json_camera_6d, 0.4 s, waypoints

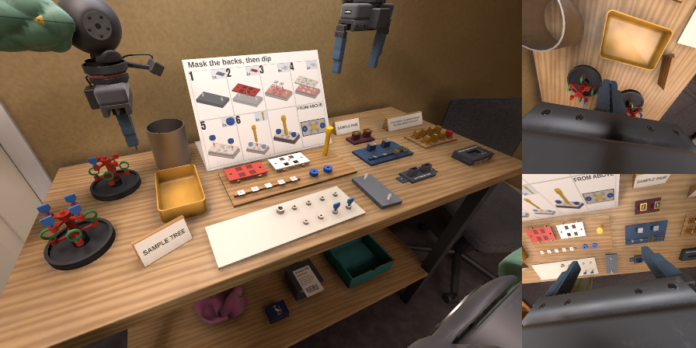R 228 -263 579, 0 81 58, 88 -28 39, 110. L -275 -74 512, 1 81 59, 40 54 -75, 2. Camera 391, 0 -81 -58
{"right": {"position": [0.228, -0.263, 0.579], "rotation": [-0.481, -0.511, 0.712, 0.877, -0.279, 0.392], "gripper": 0.110}, "left": {"position": [-0.275, -0.074, 0.512], "rotation": [0.918, -0.237, 0.318, 0.397, 0.535, -0.746], "gripper": 0.002}}

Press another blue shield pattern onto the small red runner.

{"right": {"position": [0.228, -0.263, 0.579], "rotation": [-0.481, -0.510, 0.713, 0.877, -0.279, 0.392], "gripper": 0.110}, "left": {"position": [-0.352, -0.089, 0.558], "rotation": [0.918, -0.230, 0.324, 0.398, 0.537, -0.744], "gripper": 0.000}}
